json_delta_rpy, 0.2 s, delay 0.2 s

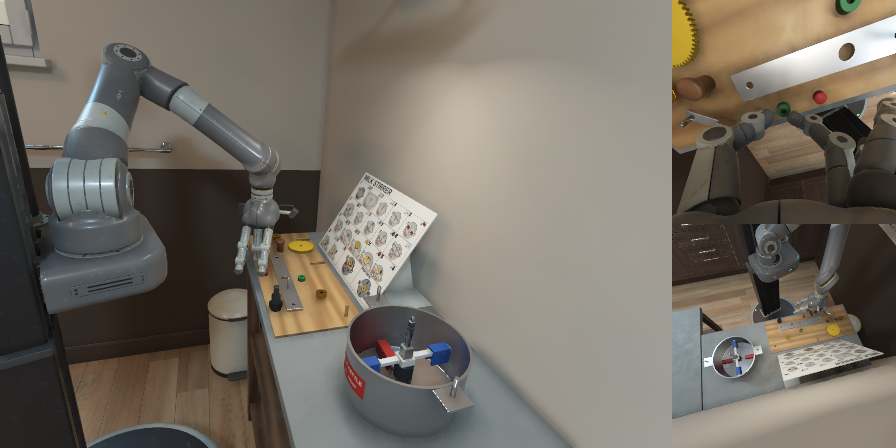R 450 88 46, 0 0 -100, -64 -77 0, 16, tips 0 -25 174, 30 120 161, 0 15 175, -30 120 161. Camera 24 -788 525, 58 73 -36, 80 -59 9

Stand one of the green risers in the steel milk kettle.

{"arm": {"position": {"x": 0.3, "y": 0.0, "z": -1.2}, "rotation": {"roll": 0.0, "pitch": 0.2, "yaw": 0.0}, "grip": 0.18}}
